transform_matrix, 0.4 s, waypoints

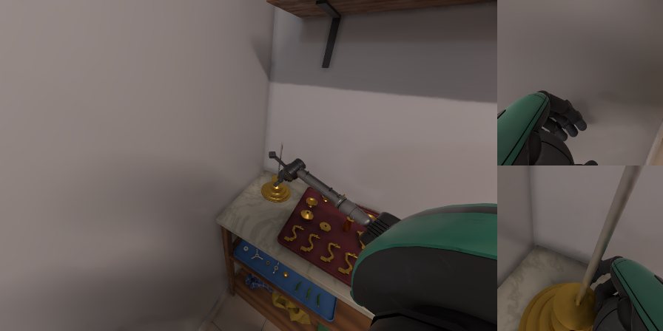R 587 -471 77, 35 21 -91, 51 -86 -1, 39, tips 15 13 112, 15 89 121, 7 45 63, -10 43 56, -22 42 51. L 268 230 -13, -3 4 -100, -100 5 3, 39, tips 15 -20 124, 21 -74 125, 4 -74 126, -12 -75 122, -28 -76 109. Base. Head -28 33. Camera 88 -41 603, 73 -39 -56, -46 -89 1
right matrix: 0.788 0.506 0.350 0.587 0.459 -0.863 0.213 -0.471 0.410 -0.007 -0.912 0.077; gripper: 0.039; thumb: 0.015 0.013 0.112; index: 0.015 0.089 0.121; middle: 0.007 0.045 0.063; ring: -0.010 0.043 0.056; little: -0.022 0.042 0.051
left matrix: -0.046 -0.998 -0.032 0.268 -0.998 0.045 0.043 0.230 -0.042 0.034 -0.999 -0.013; gripper: 0.039; thumb: 0.015 -0.020 0.124; index: 0.021 -0.074 0.125; middle: 0.004 -0.074 0.126; ring: -0.012 -0.075 0.122; little: -0.028 -0.076 0.109
base: 0.000 0.000 0.000
head: -0.481 0.578

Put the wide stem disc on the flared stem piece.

right matrix: 0.794 0.498 0.348 0.560 0.454 -0.867 0.205 -0.479 0.404 -0.005 -0.915 0.097; gripper: 0.040; thumb: 0.015 0.009 0.117; index: 0.015 0.086 0.117; middle: 0.007 0.045 0.070; ring: -0.010 0.041 0.062; little: -0.021 0.040 0.056
left matrix: -0.047 -0.998 -0.033 0.268 -0.998 0.045 0.043 0.231 -0.042 0.034 -0.999 -0.014; thumb: 0.015 -0.019 0.124; middle: 0.004 -0.074 0.125; little: -0.027 -0.077 0.109
head: -0.480 0.577
